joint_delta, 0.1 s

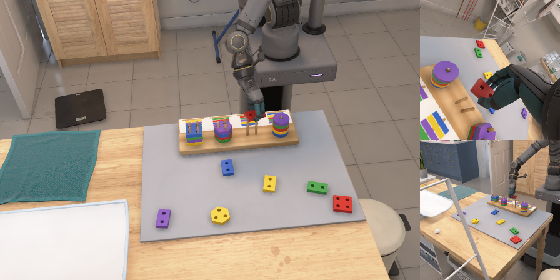R joints -13 16 -51 122 68 44 -101, 431 -147 893, 0 0 -100, 96 28 0, 29, tips 13 18 104, 17 60 105, 3 60 105. Torso joints 493. Base. Camera 1454 -321 1813, -71 2 -70, 8 100 -5

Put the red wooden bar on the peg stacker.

R472446482565505404545485t501512498i500492498m500496499 B500500500
